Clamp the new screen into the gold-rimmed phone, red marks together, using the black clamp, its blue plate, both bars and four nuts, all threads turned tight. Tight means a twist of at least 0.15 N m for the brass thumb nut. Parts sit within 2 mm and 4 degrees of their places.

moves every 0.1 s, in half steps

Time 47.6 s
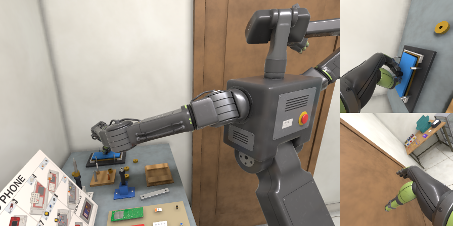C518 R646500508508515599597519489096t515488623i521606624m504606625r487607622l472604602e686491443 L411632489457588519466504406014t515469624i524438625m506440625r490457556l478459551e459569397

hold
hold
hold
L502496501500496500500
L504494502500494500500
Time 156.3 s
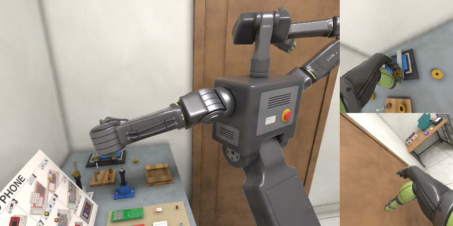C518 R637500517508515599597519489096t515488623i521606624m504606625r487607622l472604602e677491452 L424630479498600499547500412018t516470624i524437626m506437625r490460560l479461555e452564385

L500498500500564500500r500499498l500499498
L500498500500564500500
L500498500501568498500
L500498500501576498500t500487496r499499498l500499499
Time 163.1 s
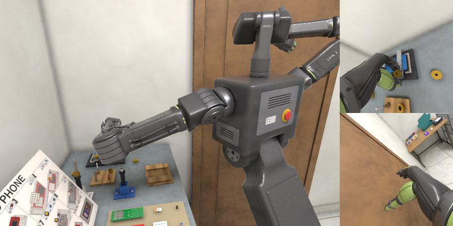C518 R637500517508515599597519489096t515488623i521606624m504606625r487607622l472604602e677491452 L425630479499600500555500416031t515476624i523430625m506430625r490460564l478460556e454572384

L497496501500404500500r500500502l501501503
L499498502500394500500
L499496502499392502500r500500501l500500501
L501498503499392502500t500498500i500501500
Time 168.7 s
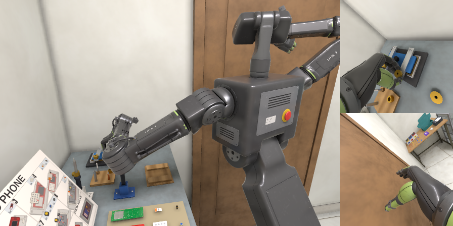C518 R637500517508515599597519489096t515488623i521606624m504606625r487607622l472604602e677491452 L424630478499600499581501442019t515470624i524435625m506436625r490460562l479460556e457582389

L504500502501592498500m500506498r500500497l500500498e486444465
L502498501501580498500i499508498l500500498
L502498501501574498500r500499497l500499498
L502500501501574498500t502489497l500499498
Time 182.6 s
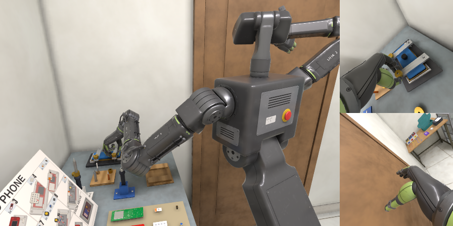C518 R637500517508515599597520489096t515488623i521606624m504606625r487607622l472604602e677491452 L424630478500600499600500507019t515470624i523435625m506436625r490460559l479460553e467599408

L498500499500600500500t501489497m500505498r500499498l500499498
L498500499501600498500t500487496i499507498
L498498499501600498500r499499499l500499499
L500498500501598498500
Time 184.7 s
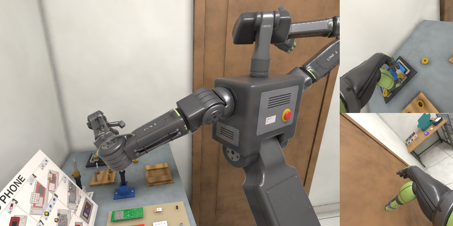C518 R637500517508515599597519489096t515488623i521606624m504606625r487607622l472604602e677491452 L427622478498600501487500401027t515474624i524431625m506432625r491460558l478459552e456579389

L573502486r500501505l500501504
L583520484l500501503
L579528486r499499504l500500502
L565528488
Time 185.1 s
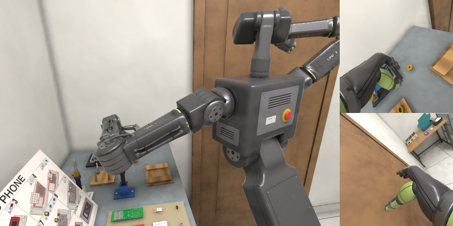C518 R637500517508515599597520489096t515488623i521606624m504606625r487607622l472604602e677491452 L442626475498600501487500401029t514475624i524431625m506431625r490460563l478460556e457576379

L548524492l500500502
L530516497r500500502
L519512498l500500502
hold
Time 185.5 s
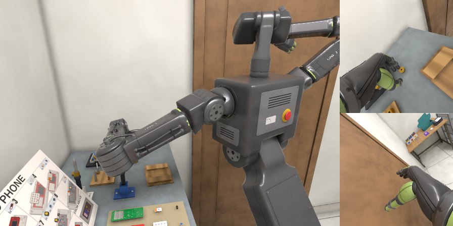C518 R637500517508515599597519489096t515488623i521606624m504606625r487607622l472604602e677491452 L450630473499600501487500401029t514475624i524431625m506431625r490460566l478460559e458575376

Ll501500501
hold
Ll501501500
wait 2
L501500503
hold
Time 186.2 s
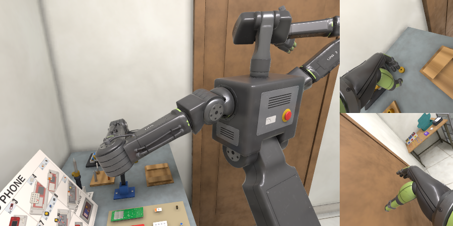C518 R637500517508515599597520489096t515488623i521606624m504606625r487607622l472604602e677491452 L450630473499600501487500401029t514475624i524431625m506431625r490460566l479461559e458575376

hold
hold
B504500499
B516501498
B530503496
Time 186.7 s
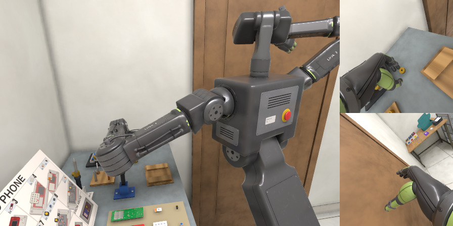C518 R637499517508514599597520489096t515488623i521606624m504606625r487607622l472604602e676491454 L449630475498600501487501401029t514475624i524431625m506431625r490460566l479461559e457575379

B539504494
B538503494
B527502496
B511501498
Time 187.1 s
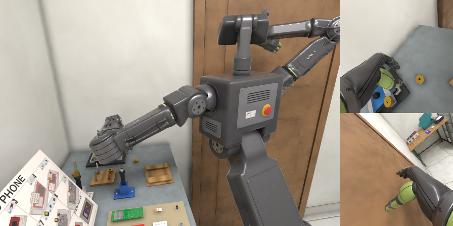C518 R626500534510516598597519487096t515488623i521606624m504606625r487607622l472604602e668490466 L439631492500600500485500401029t514475624i524431625m506431625r490460566l479461559e448575393

hold
hold
hold
hold
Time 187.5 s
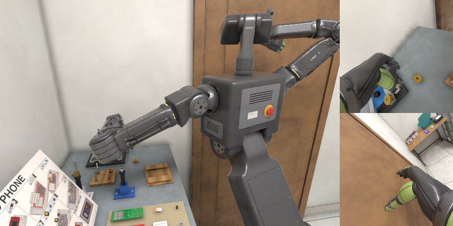C518 R630499528510514599597520488096t515488623i521606624m504606625r487607622l472604602e668491465 L442629489498600501485501401029t514475624i524431625m506431625r490460566l479461559e448575393

hold
hold
hold
hold
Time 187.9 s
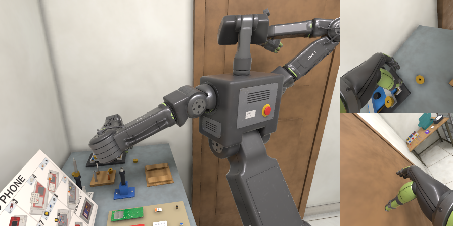C518 R628500531510515598597519487096t515488623i521606624m504606625r487607622l472604602e668491465 L440630491499600500485500401029t514475624i524431625m506431625r490460566l479461559e448575393

hold
L508494493500490500500t501504500i500496500m500496500
L514490484500478500500
L520488481500462500500
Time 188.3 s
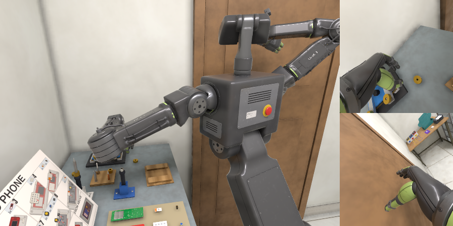C518 R629500530510515598597520487096t515488623i521606624m504606625r487607622l472604602e668491465 L442630489499600501490500400033t515477624i524429625m506429625r490460566l479461559e447572391

L523488480500448500500
L525488479500442500500e506482478
L523490480500440500500e512512484
L520492481500442500500e517536488
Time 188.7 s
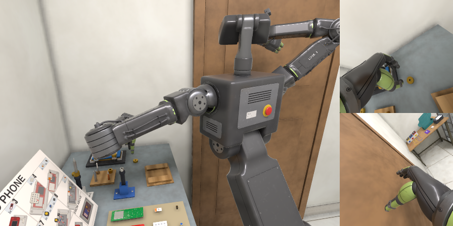C518 R629500530510515598597520487096t515488623i521606624m504606625r487607622l472604602e668491465 L447627484499600500533501406036t515479624i524427625m506427625r490460566l479461559e449568386

L517494482500448500500
L517502483500458500500
L515508487500470500500
L511512492500484500500
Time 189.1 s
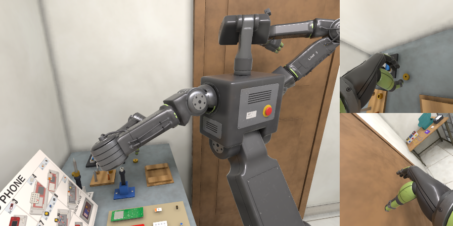C518 R629500530510515598597520487096t515488623i521606624m504606625r487607622l472604602e668491465 L451627480499600501561501421036t515479624i524427625m506427625r490460566l479461559e452577384

L504514497
L500510500
hold
hold
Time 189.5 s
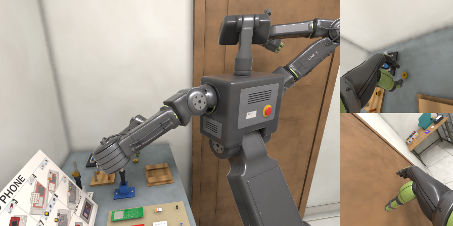C518 R629500530510515598597520487096t515488623i521606624m504606625r487607622l472604602e668491465 L451630479499600501563501422036t515479624i524427625m506427625r490460566l479461559e453578384

hold
hold
L499514506498500499500
L498530508
L499542506
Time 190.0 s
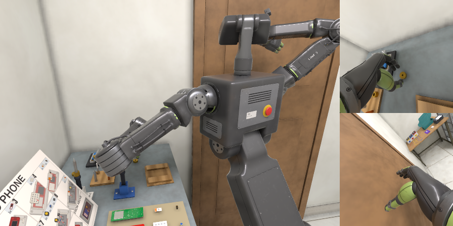C518 R629500530510515598597520487096t515488623i521606624m504606625r487607622l472604602e668491465 L451634480499600500563500422036t515479624i524427625m506427625r490460566l479461559e454581385

L500546504
L501536503
L501522503
L499510502
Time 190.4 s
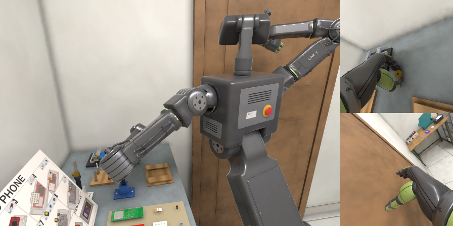C518 R629500530510515598597520487096t515488623i521606624m504606625r487607622l472604602e668491465 L451641480499600500563500422036t515479624i524427625m506427625r490460566l479461559e457586385

hold
L500500500
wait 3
L502498501
L502498501497498501500t500494500i500506500m500505500
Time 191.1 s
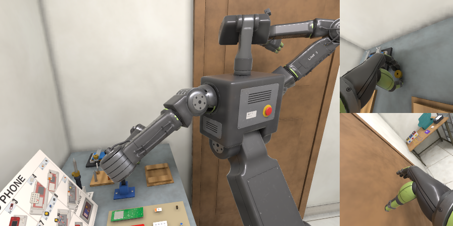C518 R629500530510515598597520487096t515488623i521606624m504606625r487607622l472604602e668491465 L451641480499600500563501422036t515479624i524427625m506427625r490460566l479461559e457586385

Lt500488500i500512500m500511500
L501498503500500500500m500511500
Lt500497500i499502500m500501500
L500498500t501493498i499502499m500501499r500500497l500499498
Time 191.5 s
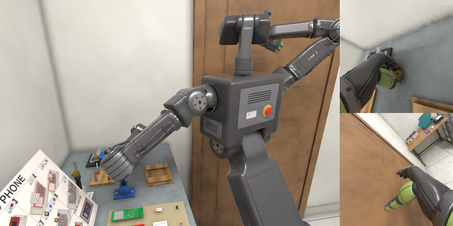C518 R629500530510515598597520487096t515488623i521606624m504606625r487607622l472604602e668491465 L451641480499600499563500423020t515471625i524436626m506436625r490460566l479461559e457587386

Lt501487496i499505498m500503498l500500497
L499496502i499507498m500505498r500500497l501500497
L499480502t501488497i499509498m500507498r500500497l501499498
L494460504500498500500r500500497l501499498
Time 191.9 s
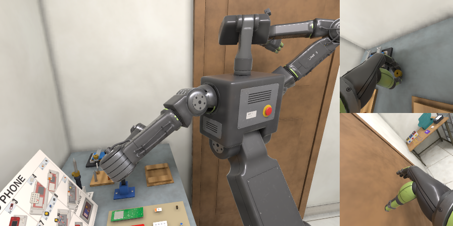C518 R629500530510515598597520487096t515488623i521606624m504606625r487607622l472604602e668491465 L451639480499600499563500423018t515469624i524436626m506435625r490460562l479460556e457586385

L473446511500492500500r500500497l500500498
L448442522500484500500r500500497l500500498
L427450528500474500500
L414462533500466500500t501487496r500499497l500499498
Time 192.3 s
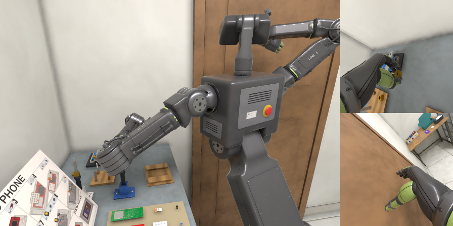C518 R629500530510515598597520487096t515488623i521606624m504606625r487607622l472604602e668491465 L441628484499600500572500431018t515470624i524437626m506436625r490460559l479460553e453584390

L409470535500460500500
L408476536499458502500
L406480536499458502500t502487496r500499499l500499499
L407484534499458502500
